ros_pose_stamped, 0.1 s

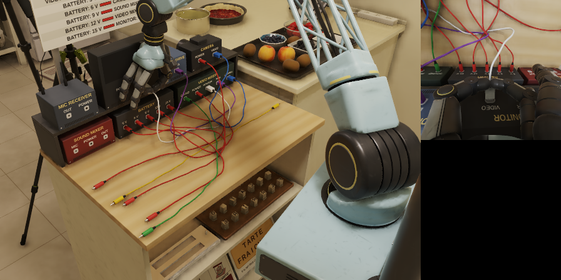R 809 -172 162, 12 5 -99, 17 98 7, 0, tips 0 -13 158, 30 95 176, 0 7 161, -30 94 176. Camera -55 687 832, 48 -65 -59, -81 -59 0
pose: {position: {x: 0.8093, y: -0.1722, z: 0.1621}, orientation: {x: 0.085, y: 0.994, z: 0.029, w: 0.056}}
gripper: {position: 0.0000}
thumb: {thumb_x: 0.0000, thumb_y: -0.0126, thumb_z: 0.1585}
index: {index_x: 0.0303, index_y: 0.0946, index_z: 0.1761}
middle: {middle_x: 0.0000, middle_y: 0.0072, middle_z: 0.1612}
ring: {ring_x: -0.0303, ring_y: 0.0944, ring_z: 0.1762}

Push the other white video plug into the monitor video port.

pose: {position: {x: 0.8137, y: -0.1721, z: 0.1699}, orientation: {x: 0.081, y: 0.994, z: 0.029, w: 0.065}}
thumb: {thumb_x: 0.0000, thumb_y: 0.0044, thumb_z: 0.1475}
index: {index_x: 0.0303, index_y: 0.0947, index_z: 0.1760}
middle: {middle_x: 0.0000, middle_y: -0.0188, middle_z: 0.1422}
ring: {ring_x: -0.0303, ring_y: 0.0946, ring_z: 0.1761}
